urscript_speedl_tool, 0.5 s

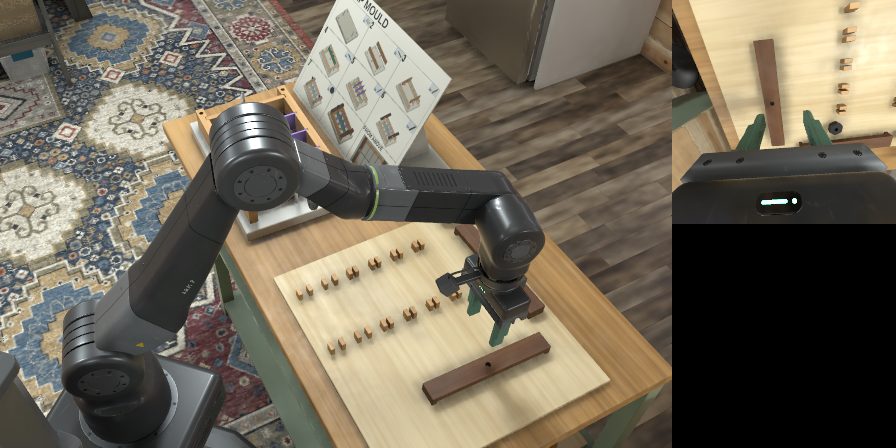R 234 962 642, 0 100 1, -43 -1 90, 54. Base. Camera 1084, 0 75 67, 100 1 0

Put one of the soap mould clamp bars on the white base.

speedl(in_tool([-0.010, -0.040, 0.108, 0.00, 0.00, 0.00]), a=5)
rq_move(129)
set_base([0.000, 0.000, 0.000])
